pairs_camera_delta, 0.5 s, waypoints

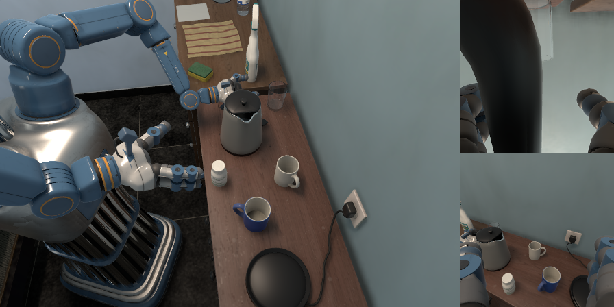R -107 -2 592, 84 -28 47, 51 71 -48, 115, tips 0 -72 116, 15 70 117, -15 70 117. L 65 -240 1102, 96 -23 17, -28 -79 54, 85, tips 0 54 116, 15 -53 118, -15 -53 118. Camera 899, 0 -57 -82

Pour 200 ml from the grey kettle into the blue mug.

R: position x=+0 y=+0 z=+0 | L: grip=-85 thumb thumb_x=+0 thumb_y=-64 thumb_z=-9 index index_x=-3 index_y=+27 index_z=+7 middle middle_x=+0 middle_y=+27 middle_z=+7
